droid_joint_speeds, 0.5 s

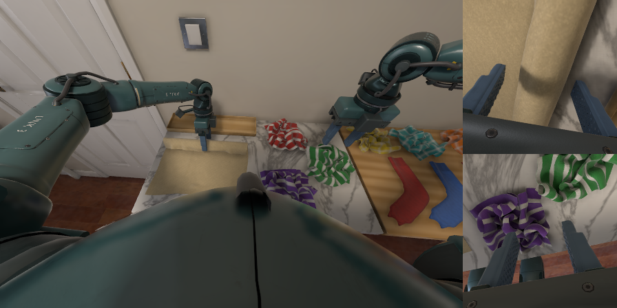R joints 122 56 -124 115 -76 77 -128, 407 -257 1052, -1 0 -100, 0 -100 0, 49. L joints 81 23 -104 66 -80 81 -48, 503 150 884, -26 -2 -97, 97 2 -26, 75. Torso joints 459. Base. Head 6 54. Camera 102 7 1377, 58 6 -81, 10 -100 0

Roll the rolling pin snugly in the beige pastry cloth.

[0.00, 0.00, 0.00, 0.00, 0.00, 0.00, 0.00, 0.55, -0.05, -0.01, -0.01, -0.03, -0.02, -0.04, -0.01, 0.40, 0.000, 0.000, 0.000, 0.000, 0.00, 0.00]
